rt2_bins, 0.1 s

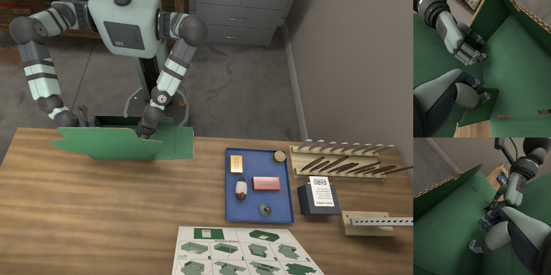R 550 14 865, -2 -1 -100, 3 100 -1, 40, tips 13 13 104, 18 65 105, 3 65 105, -10 66 102. L 558 131 861, 13 13 -98, -55 84 4, 0, tips 14 -33 103, 18 -43 106, 2 -39 103, -9 -37 100. Base. Camera 857 367 1687, -41 3 -91, -9 99 7

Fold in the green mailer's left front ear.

0 128 128 122 128 128 128 129 128 128 128 128 128 128 128 128 128 128 128 128 128 128 128 128 128 128 255 128 128 128 128 128 128 128 128 128 128 128 128 128 128 128
